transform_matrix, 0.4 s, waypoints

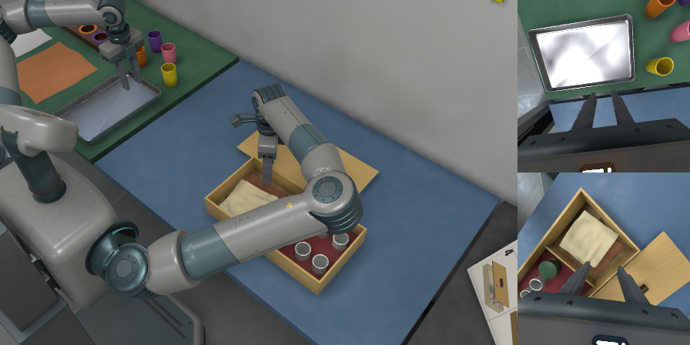R 544 -200 113, -1 0 -100, 82 57 -1, 66. L 524 355 142, 0 0 -100, 100 0 0, 35. Base. Camera -131 -754 1153, 48 42 -77, 65 -76 -1
right matrix: -0.574 0.819 -0.009 0.544 0.819 0.574 0.000 -0.200 0.005 -0.007 -1.000 0.113; gripper: 0.066
left matrix: -0.004 1.000 0.002 0.524 1.000 0.004 0.003 0.355 0.003 0.002 -1.000 0.142; gripper: 0.035
base: 0.000 0.000 0.000

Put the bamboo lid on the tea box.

right matrix: -0.854 0.520 -0.006 0.619 0.520 0.854 -0.002 -0.202 0.004 -0.005 -1.000 0.099; gripper: 0.078
left matrix: -0.004 1.000 0.001 0.524 1.000 0.004 0.002 0.355 0.002 0.001 -1.000 0.142
base: 0.000 0.000 0.001
